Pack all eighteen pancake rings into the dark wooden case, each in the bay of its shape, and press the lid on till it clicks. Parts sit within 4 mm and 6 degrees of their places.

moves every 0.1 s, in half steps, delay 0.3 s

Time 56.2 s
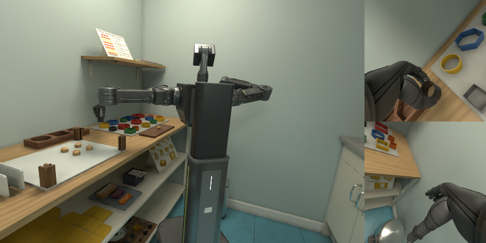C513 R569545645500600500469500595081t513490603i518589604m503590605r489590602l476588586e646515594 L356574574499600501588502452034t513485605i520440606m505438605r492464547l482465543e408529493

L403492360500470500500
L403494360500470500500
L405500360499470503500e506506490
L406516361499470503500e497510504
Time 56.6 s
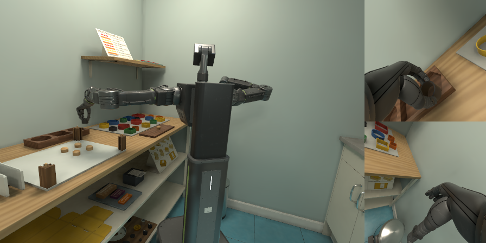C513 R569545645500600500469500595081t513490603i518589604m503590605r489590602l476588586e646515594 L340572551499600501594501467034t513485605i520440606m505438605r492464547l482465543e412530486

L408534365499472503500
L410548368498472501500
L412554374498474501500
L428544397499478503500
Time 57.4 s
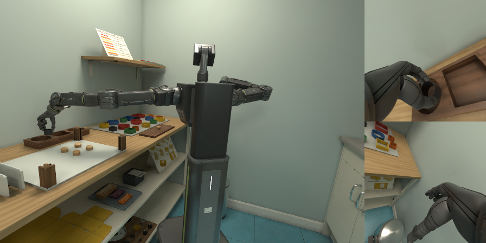C513 R569545645500600500469500595081t513490603i518589604m503590605r489590602l476588586e646515594 L313582511500600501600500495034t513485605i520440606m505438605r492464547l482465543e408531493

hold
L502498499499500503500
hold
hold
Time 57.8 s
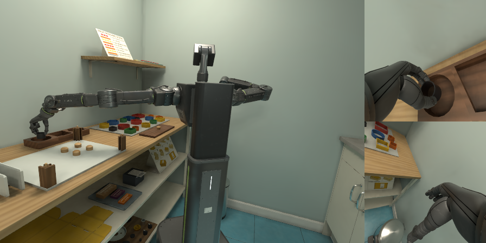C513 R569545645500600500469500595081t513490603i518589604m503590605r489590602l476588586e646515594 L310584508499600500600501498034t513485605i520440606m505438605r492464547l482465543e407531496

hold
L498508501
L496518502
L496528502
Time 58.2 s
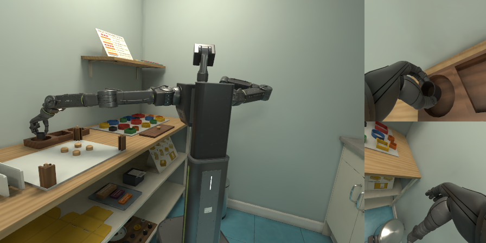C513 R569545645500600500469500595081t513490603i518589604m503590605r489590602l476588586e646515594 L310584508498600500600502498034t513485605i520440606m505438605r492464547l482465543e407531495

L498532501
L501528502
L502524499
L504516498
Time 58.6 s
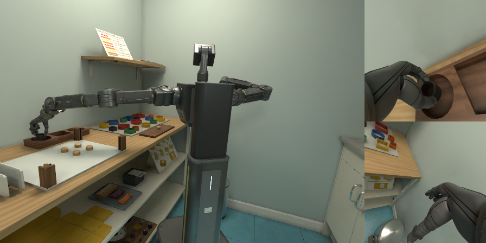C513 R569545645500600500469500595081t513490603i518589604m503590605r489590602l476588586e646515594 L309587508498600500600502498034t513485605i520440606m505438605r492464547l482465543e406531498

L504510498
hold
L502500499
hold
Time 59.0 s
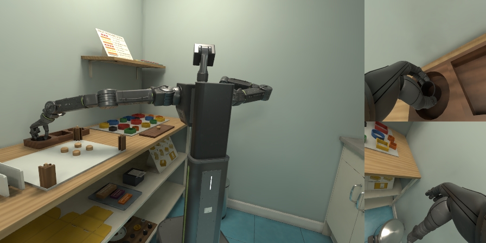C513 R569545645500600500469500595081t513490603i518589604m503590605r489590602l476588586e646515594 L309591508498600500600502498034t513485605i520440606m505438605r492464547l482465543e406532499

hold
hold
hold
hold
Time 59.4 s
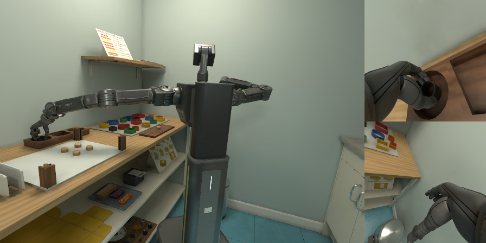C513 R569545645500600500469500595081t513490603i518589604m503590605r489590602l476588586e646515594 L309592508498600500600502498034t513485605i520440606m505438605r492464547l482465543e406532499

hold
L504496500
Lt500486497r500499500
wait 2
L502498499
hold
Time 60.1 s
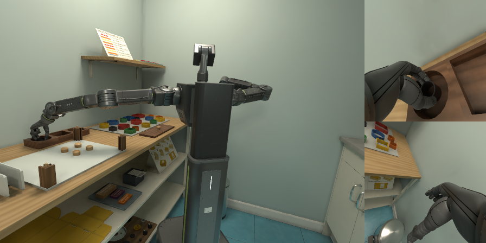C513 R569545645500600500469500595081t513490603i518589604m503590605r489590602l476588586e646515594 L310592508498600500600502498033t513485604i520440606m505438605r492464547l482465543e406532499

Lt499506500i500501500m500501500l501500500
Lt498512499i500501500m500501500
Lt499510499i500499500m500501500
Lt499508499i500499500m500499500
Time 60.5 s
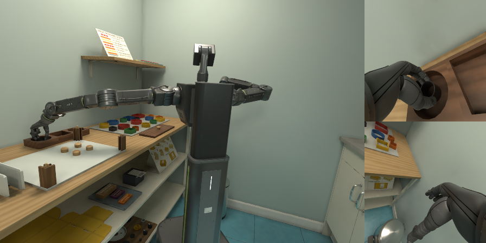C513 R569545645500600500469500595081t513490603i518589604m503590605r489590602l476588586e646515594 L310592508498600500600502498034t512486604i520440606m505438605r492464547l482465543e406532499

Lt500503500m500499500
Lt500499500
Lt500496501
hold
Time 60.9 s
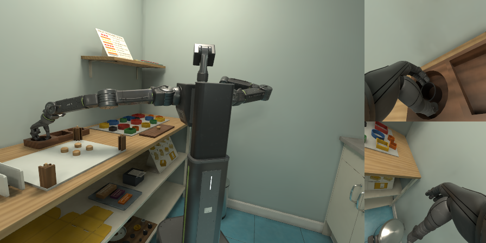C513 R569545645500600500469500595081t513490603i518589604m503590605r489590602l476588586e646515594 L310592508498600500600502498045t511497604i520439606m505438605r492464547l482465543e406532499

hold
Lt500498500
hold
hold
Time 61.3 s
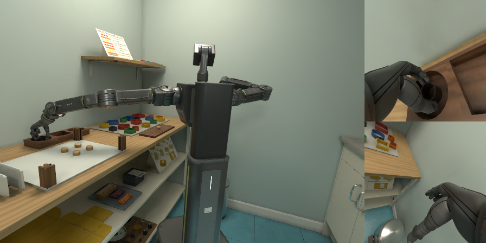C513 R569545645500600500469500595081t513490603i518589604m503590605r489590602l476588586e646515594 L310592508498600500600502498041t511492604i520439606m505438605r492464547l482465543e406532499

hold
L504484498t502497500i500493500m500494500r500502506l500502505
L504472498t502503500i500487500m500489500
L504460498t501506500i500485500m500486500
L504458500
L517460512502502499500r500500502l500500501
L533458526502508499500t500502500l500500501
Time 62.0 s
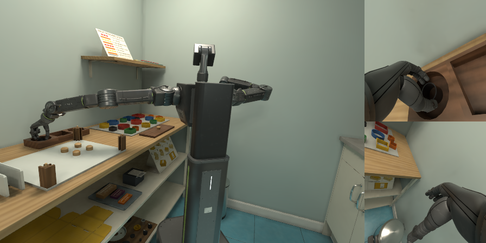C513 R569545645500600500469500595081t513490603i518589604m503590605r489590602l476588586e646515594 L310589508498600500600502498049t513492604i520431606m505431605r492466552l482467547e406531498

L561442550500514500500l500500501e538506429
Re499506503 L586426569500520500500r500500501l500500502
L607428585500524500500
L618444593500526500500r500501501
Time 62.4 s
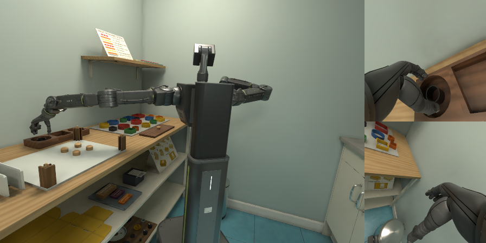C513 R569545645500600500469500595081t513490603i518589604m503590605r489590602l476588586e646515594 L312583511499600500600501496062t512498604i520423606m505423605r492466554l482467549e410531491

L626468600500528500500
L629486606501530497500
L632496608501530497500
L632502608502530495500e514504484
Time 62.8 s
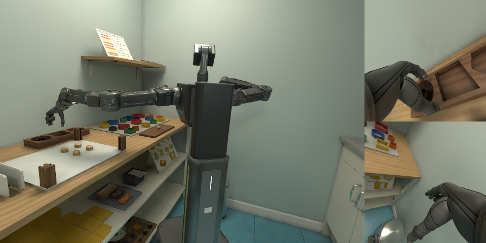C513 R569545645500600500469500595081t513490603i518589604m503590605r489590602l476588586e646516594 L329573525498600500599502483062t512498604i520423606m505423605r492466555l482467550e417531480

L632508608501530497500e507504492
L632514608501530497500e497502504
L631522606501530497500e490500512
L631528606500530496500e480498523
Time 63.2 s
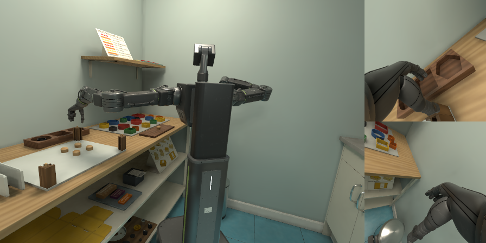C513 R569545645500600500469500595081t513490603i518589604m503590605r489590602l476588586e646516594 L352572545497600500594502466062t512498604i520423606m505423605r492467556l482467550e420531476

L631530606502532495500e474500533
L631532606500532496500
L631532606501530497500
L631532606501530497500
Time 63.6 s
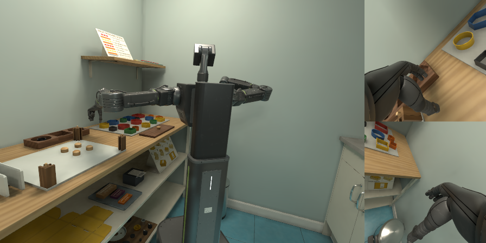C513 R569545645500600500469500595081t513490603i518589604m503590605r489590602l476588586e646516594 L373575563498600500587502451062t512498604i520423606m505423605r492467556l482467550e418531479

L631532606501530497500
L631530605501530497500
L629530606501530497500
L624528601501528497500
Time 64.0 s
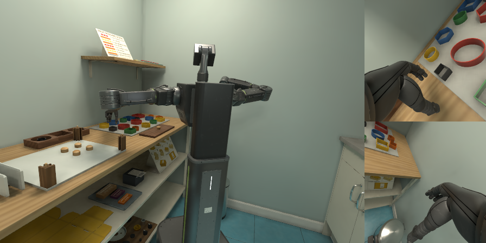C513 R569545645500600500469500595081t513490603i518589604m503590605r489590602l476588586e646516594 L391580578498600500579502438062t512498604i520423606m505423605r492467556l482467550e410529490

L604526582501524497500
L576520558501518497500
L544512530
hold
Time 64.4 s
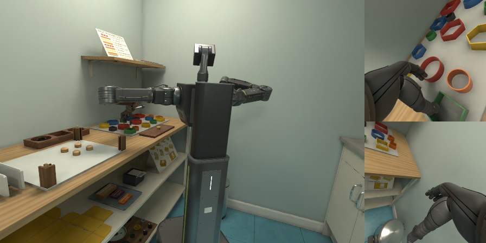C513 R569545646500600500469500595081t513490603i518589604m503590605r489590602l476588586e646516594 L411585596499600500568501426062t512498604i520423606m505423605r492467556l482467550e402527510

hold
hold
hold
hold
